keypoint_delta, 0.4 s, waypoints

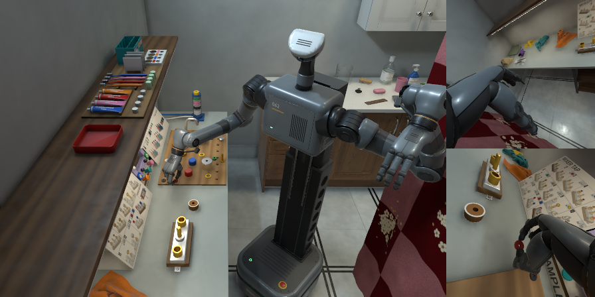R -235 1090 1200, 0 100 0, -54 0 -84, 8, tips 18 29 107, 26 64 109, 6 44 65, -13 42 58. L 486 613 724, 0 100 0, 69 0 72, 96, tips 17 13 122, 29 -106 123, 6 -107 125, -18 -107 121. Base. Camera 1158, 0 60 80, 100 0 0

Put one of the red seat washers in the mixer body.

R520455363494500492503500505t500503499i500498499m500500500r500499500 L500500500
